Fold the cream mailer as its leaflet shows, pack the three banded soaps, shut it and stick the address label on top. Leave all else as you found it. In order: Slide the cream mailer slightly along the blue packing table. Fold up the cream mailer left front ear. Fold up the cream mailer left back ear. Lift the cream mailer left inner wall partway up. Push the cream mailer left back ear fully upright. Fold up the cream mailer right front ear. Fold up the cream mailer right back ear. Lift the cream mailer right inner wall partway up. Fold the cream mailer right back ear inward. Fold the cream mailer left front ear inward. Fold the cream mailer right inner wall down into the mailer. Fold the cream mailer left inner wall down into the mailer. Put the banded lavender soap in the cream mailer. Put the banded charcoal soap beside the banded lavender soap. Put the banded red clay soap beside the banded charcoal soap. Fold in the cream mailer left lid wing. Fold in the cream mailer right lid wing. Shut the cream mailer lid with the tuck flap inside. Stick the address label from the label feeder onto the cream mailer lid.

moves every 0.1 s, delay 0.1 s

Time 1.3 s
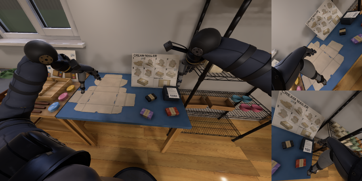C542 R558570349500600500539500592096t515488623i521606624m504606625r487607622l472604602e607543275 L442577343500600500461500408096t515512623i521394624m504394625r487393622l472396602e382584291 E523543

hold
R500497500 L500497500
R500490500e500491500 L500490500e500490500
R500481500e500481500 L500482500e500482500
R500477499e500477500 L500477499e500477500
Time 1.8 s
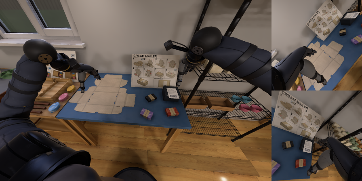C542 R558569349500600500539500592096t515488623i521606624m504606625r487607622l472604602e607543275 L442577343500600500461500408096t515512623i521394624m504394625r487393622l472396602e382583291 E523543

R500477499e500478500 L500477499e500477500
R500480500e500479500 L500480500e501480499
R500488500e501486500 L500487500e501488499
hold
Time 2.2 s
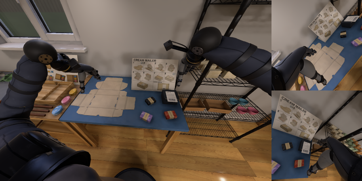C542 R558570349500600500539500592096t515488623i521606624m504606625r487607622l472604602e607544275 L442577343500600500461500408096t515512623i521394624m504394625r487393622l472396602e382584291 E523543

hold
hold
hold
hold
R500499500 B500500501
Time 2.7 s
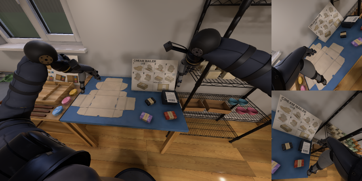C542 R558570349500600500539500592096t515488623i521606624m504606625r487607622l472604602e607544275 L442577343500600500461500408096t515512623i521394624m504394625r487393622l472396602e382584291 E523543

B500500506
B500500513
L500500500 B500500521
L499500500 B500500528
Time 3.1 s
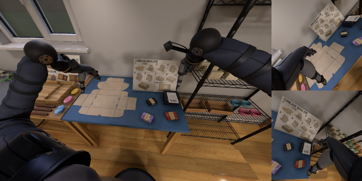C542 R558570349500600500539500592096t515488623i521606624m504606625r487607622l472604602e607544275 L442577343500600500461500408096t515512623i521394624m504394625r487393622l472396602e382584291 E523543

B500500534
R499500500 B500500541
L499500499 B500500547
B500500553
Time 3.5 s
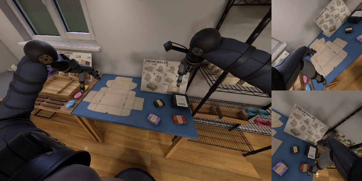C542 R557570349500600500539500592096t515488623i521606624m504606625r487607622l472604602e607544275 L441577343500600500461500408096t515512623i521394624m504394625r487393622l472396602e382584291 E523543

R499499500 B500500559
B500500564
R499500500 B500500569
R499500500 B500500572
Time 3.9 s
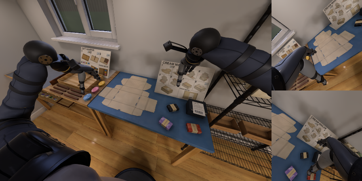C542 R557570349500600500539500592096t515488623i521606624m504606625r487607622l472604602e607543275 L441577343500600500461500408096t515512623i521394624m504394625r487393622l472396602e382584291 E523543

B500500576
B500500579
L499500499 B500500583
B500500585
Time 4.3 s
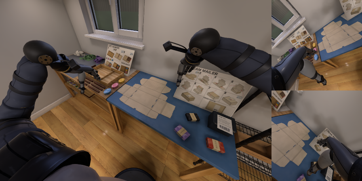C542 R557570349500600500539500592096t515488623i521606624m504606625r487607622l472604602e607543275 L441577343500600500461500408096t515512623i521394624m504394625r487393622l472396602e382584291 E523543

B500500586
B500500586
B500500586
B500500586
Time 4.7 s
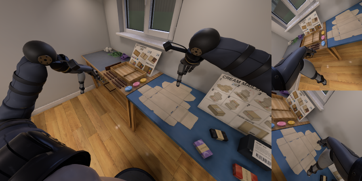C542 R557570349500600500539500592096t515488623i521606624m504606625r487607622l472604602e607543275 L441577343500600500461500408096t515512623i521394624m504394625r487393622l472396602e382585291 E523543

B500500585
B500500583
B500500581
B500500578
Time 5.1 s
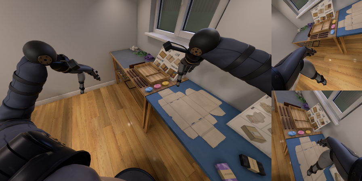C542 R557570349500600500539500592096t515488623i521606624m504606625r487607622l472604602e607543275 L441577343500600500461500408096t515512623i521394624m504394625r487393622l472396602e383585291 E523543

B500500574
B500500570
L501499500 B500500566
B500500561
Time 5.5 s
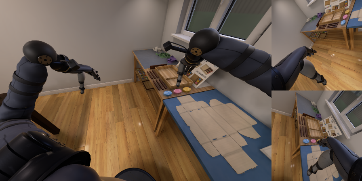C542 R557570349500600500539500592096t515488623i521606624m504606625r487607622l472604602e607543275 L441577343500600500461500408096t515512623i521394624m504394625r487393622l472396602e382584291 E523543

B500500555
R501500499 B500500549
L501500500 B500500542
B500500536
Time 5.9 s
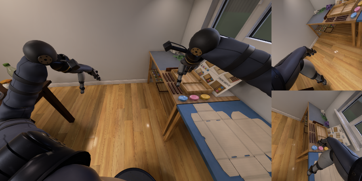C542 R557570349500600500539500592096t515488623i521606624m504606625r487607622l472604602e607543275 L441577343500600500461500408096t515512623i521394624m504394625r487393622l472396602e382584291 E523543

B500500530
B500500523
R501500499 L501500500 B500500515
R502500499 L502500500 B500500508
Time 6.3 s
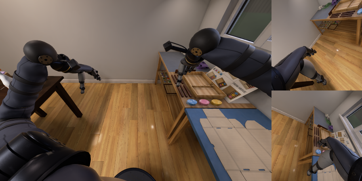C542 R557570349500600500539500592096t515488623i521606624m504606625r487607622l472604602e607544275 L442577343500600500461500408096t515512623i521394624m504394625r487393622l472396602e383584291 E523543

B503500503
B510500500
B521500499
B533500499
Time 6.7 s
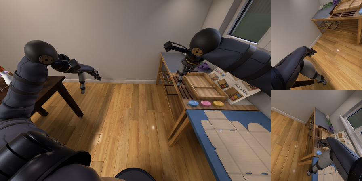C542 R558570349500600501539499592096t515488623i521606624m504606625r487607622l472604602e608544276 L442577344500600501461501408096t515512623i521394624m504394625r487393622l472396602e383584293 E523543

R502502504 B544500500
B552500500
B559500500
B564500500
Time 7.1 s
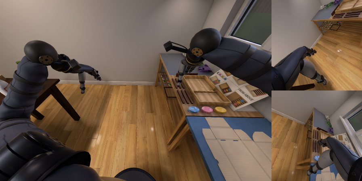C542 R558570349500600500539500592096t515488623i521606624m504606625r487607622l472604602e608544275 L442577343500600500461500408096t515512623i521394624m504394625r487393622l472396602e382584292 E523543

B567500500
B568500500
B567500500
B563500500
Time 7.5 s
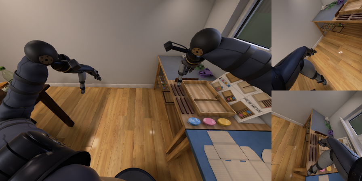C542 R558570349500600500539500592096t515488623i521606624m504606625r487607622l472604602e607543274 L442577343500600500461500408096t515512623i521394624m504394625r487393622l472396602e382584291 E523543

B557500500
B550500500
B541500500
B531500500
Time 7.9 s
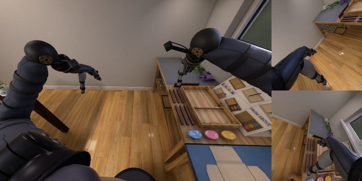C542 R558570349500600500539500592096t515488623i521606624m504606625r487607622l472604602e606543272 L442577343500600500461500408096t515512623i521394624m504394625r487393622l472396602e381584289 E523543

B520500500
hold
B501500496
B499500488
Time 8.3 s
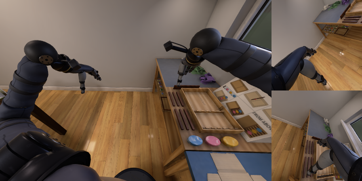C542 R558570349500600500539500592096t515488623i521606624m504606625r487607622l472604602e607544274 L442577343500600500461500408096t515512623i521394624m504394625r487393622l472396602e382584291 E523543

B500500479
B500500470
B500500462
R502500499 L502499500 B500500454
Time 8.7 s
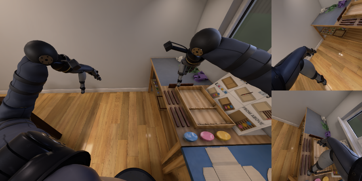C542 R558570349500600500539500592096t515488623i521606624m504606625r487607622l472604602e607543274 L442577343500600500461500408096t515512623i521394624m504394625r487393622l472396602e382584291 E523543

B500500448
B499500441
B500500435
R501500500 B500500430
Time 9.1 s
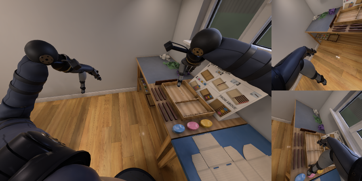C542 R558570349500600500539500592096t515488623i521606624m504606625r487607622l472604602e608544275 L442577343500600500461500408096t515512623i521394624m504394625r487393622l472396602e382583292 E523543

L501500500 B500500426
B500500422
B500500418
B500500416
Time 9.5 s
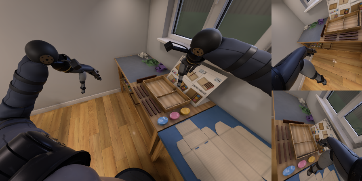C542 R558570349500600500539500592096t515488623i521606624m504606625r487607622l472604602e608544274 L442577343500600500461500408096t515512623i521394624m504394625r487393622l472396602e382583291 E523543

B500500415
B500500416
B500500416
B500500417
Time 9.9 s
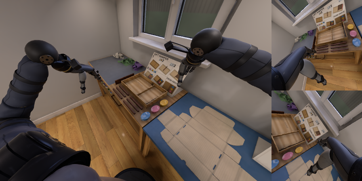C542 R558570349500600500539500592096t515488623i521606624m504606625r487607622l472604602e608544274 L442577343500600500461500408096t515512623i521394624m504394625r487393622l472396602e382583291 E523543

B500500420
B500500424
L500500500 B500500428
B500500432
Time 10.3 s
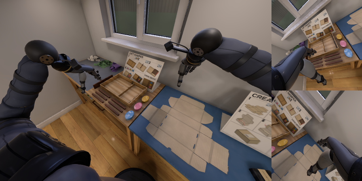C542 R558570349500600500539500592096t515488623i521606624m504606625r487607622l472604602e608544274 L442577343500600500461500408096t515512623i521394624m504394625r487393622l472396602e382583291 E523543

B500500438
B500500445
L499500499 B500500452
B500500459
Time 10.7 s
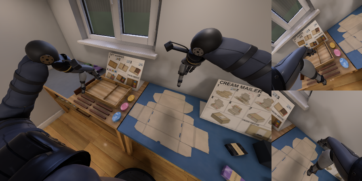C542 R558570349500600500539500592096t515488623i521606624m504606625r487607622l472604602e608544274 L442577343500600500461500408096t515512623i521394624m504394625r487393622l472396602e382583291 E523543

R499500500 B500500467
B500500476
R499500500 L499500500 B500500484
R498500500 L498500499
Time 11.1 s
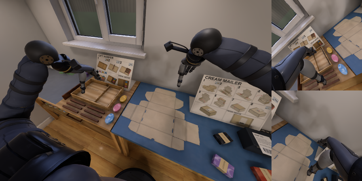C542 R558570349500600500539500592096t515488623i521606624m504606625r487607622l472604602e608544275 L442577343500600500461500408096t515512623i521394624m504394625r487393622l472396602e382584291 E523543

hold
hold
hold
hold
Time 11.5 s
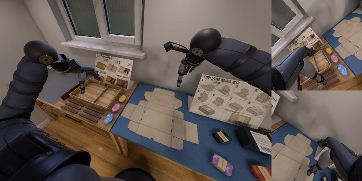C542 R558570349500600500539500592096t515488623i521606624m504606625r487607622l472604602e608544275 L442577343500600500461500408096t515512623i521394624m504394625r487393622l472396602e382584291 E523543

E499500
E486505
E458514
E427524
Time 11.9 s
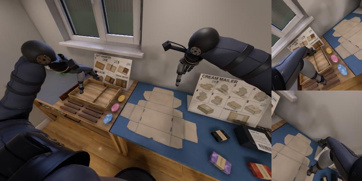C543 R551570352500600500534500594096t515488623i521606624m504606625r487607622l472604602e605543281 L436577340500600500466500406096t515512623i521394624m504394625r487393622l472396602e379584285 E520544

E406531
E405531
E427524
hold
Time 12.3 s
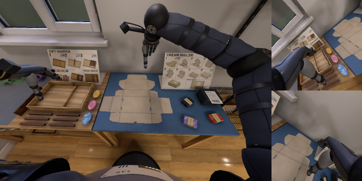C551 R502567363500600500497500600096t515488623i521606624m504606625r487607622l472604602e579541316 L400574309500600500503500400096t515512623i521394624m504394625r487393622l472396602e367581237 E499551

hold
hold
hold
hold
hold
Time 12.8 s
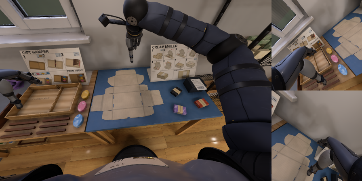C552 R494567363500600500490500600096t515488623i521606624m504606625r487607622l472604602e573540322 L395574303500600500510500400096t515512623i521394624m504394625r487393622l472396602e367581229 E495552

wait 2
R499502499499500501500
R496506497497499503500
R493510494495499505500e502504500
R491513492492499507500e503504500
R488516489490499509500e504506500
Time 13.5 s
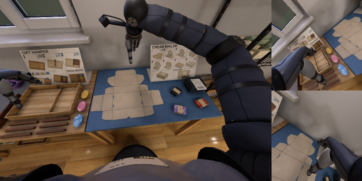C552 R492570361495600495489505599096t515488623i521606624m504606625r487607622l472604602e574542322 L395574303500600500510500400096t515512623i521394624m504394625r487393622l472396602e367581229 E495552

R485518486488499512500e505509500
R483519482485499514500e505510500
R481519480482500516500e505512500
R479519477480502517500e505514500
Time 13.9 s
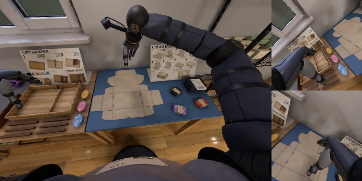C552 R484578354478594475485522596096t515488623i521606624m504606625r487607622l472604602e576546322 L395574303500600500510500400096t515512623i521394624m504394625r487393622l472396602e367581229 E495552

R478517474477504519500e507514499
R477513473474506521500e509514498
R477508474472508523500e509518498
R477503476469510523500e510520497
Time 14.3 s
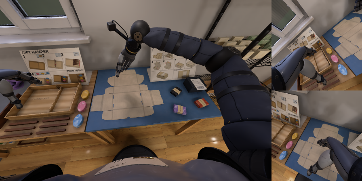C552 R473583341451570448481550585096t515488623i521606624m504606625r487607622l472604602e579552321 L395574303500600500510500400096t515512623i521394624m504394625r487393622l472396602e367581229 E495552

R478499480465513524500e508521497
R480494487462517524500e510519496
R484491495460520523500e510522495
R489490506457523522500e511521494
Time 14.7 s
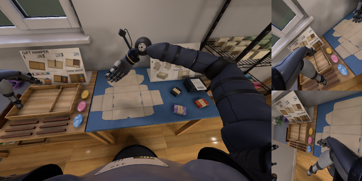C552 R463580334423517439474579555096t515488623i521606624m504606625r487607622l472604602e583561319 L395574303500600500510500400096t515512623i521394624m504394625r487393622l472396602e367581229 E495552

R494493517455525521500e511521493
R500500528453528519500e511522492
R507509537451530517500e513523490
R515521544450532515500e512522490
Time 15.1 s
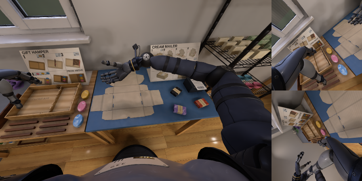C552 R460576344410462481460591508096t515488623i521606624m504606625r487607622l472604602e588570316 L395574303500600500510500400096t515512623i521394624m504394625r487393622l472396602e367581229 E495552

R523534548449534513500e512521489
R531549547448536511500e512521488
R537560542448536509500
R540566533449535508500
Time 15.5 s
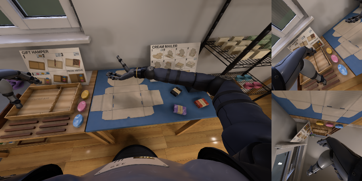C552 R472593367427461557438572469096t515488623i521606624m504606625r487607622l472604602e593579311 L395574303500600500510500400096t515512623i521394624m504394625r487393622l472396602e367581229 E495552

R538563524451533508500e505515491
R532555516454531508500e501513493
R525543511458528508500e497511496
R518533505462525507500e495508499
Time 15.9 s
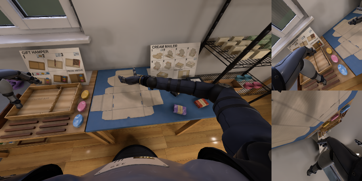C552 R488620378467512594415538465096t515488623i521606624m504606625r487607622l472604602e593585308 L395574303500600500510500400096t515512623i521394624m504394625r487393622l472396602e367581229 E495552

R513525501465523506500e493505502
R509519497467520505500e492503503
R506515492469516503500e491501504
R503511488471513502500e491499505
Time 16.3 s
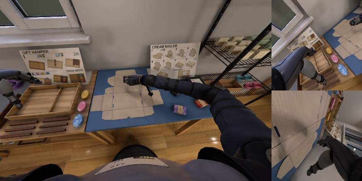C552 R495632378493556582403516481096t515488623i521606624m504606625r487607622l472604602e590587309 L395574303500600500510500400096t515512623i521394624m504394625r487393622l472396602e367581229 E495552

R500507484472511502500e492498505
R499504480473508501500e492498505
R497500477474506501500e493498504
R496498476476504501500e493498504
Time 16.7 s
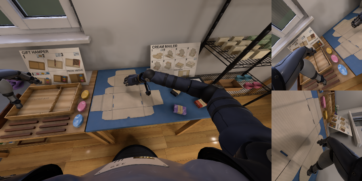C552 R495636369502585553401509490096t515488623i521606624m504606625r487607622l472604602e587586311 L395574303500600500510500400096t515512623i521394624m504394625r487393622l472396602e367581229 E495552

R495496476478502501500e493498504
R495494477480501501500
R495492478482500501500
R496491480484499501500
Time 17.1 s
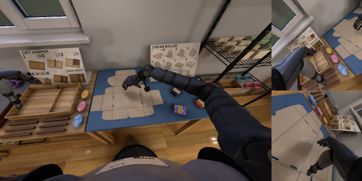C552 R493635358502597524401504491096t515488623i521606624m504606625r487607622l472604602e585585312 L395574303500600500510500400096t515512623i521394624m504394625r487393622l472396602e367581229 E495552

R496491482486499501500
R497492485488499501500
R497493488491499501500
R498495491493499500500
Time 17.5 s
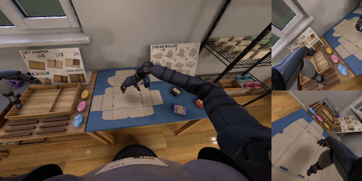C552 R492631350500600505401501488096t515488623i521606624m504606625r487607622l472604602e583585313 L395574303500600500510500400096t515512623i521394624m504394625r487393622l472396602e367581229 E495552

R499497494496499500500
R500498498498500500500
hold
R500500500
